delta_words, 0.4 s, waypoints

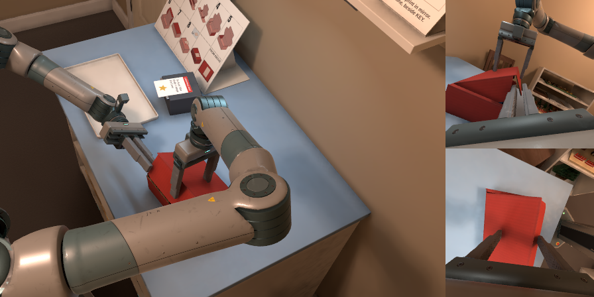R 2 1007 681, -13 99 -11, -77 -16 -62, 99. L -110 1014 740, 62 0 -79, -65 -56 -51, 16. Base. Camera 1900, 7 78 62, 100 -8 0

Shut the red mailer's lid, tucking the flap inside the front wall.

R down 1 tipaway 0 close 1 L left 7 down 1 away 10 tipaway 0 open 1 B500500500
